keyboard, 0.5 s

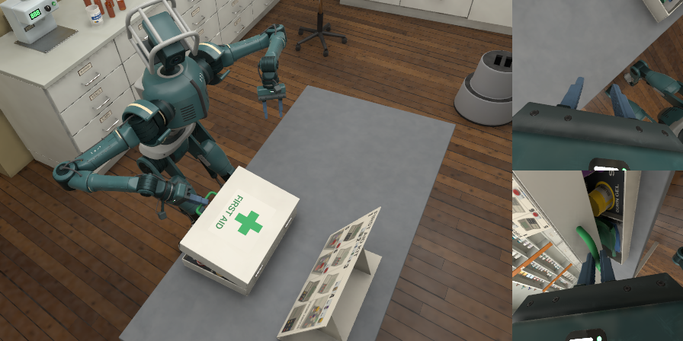R -279 1202 948, 81 59 7, -57 75 33, 10. L -17 1159 1354, 3 95 -31, -100 1 -8, 49. Base. Camera 1343, -6 74 67, 100 8 0

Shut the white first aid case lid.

R> a8 f34 w4 i1 q1 l1 x1
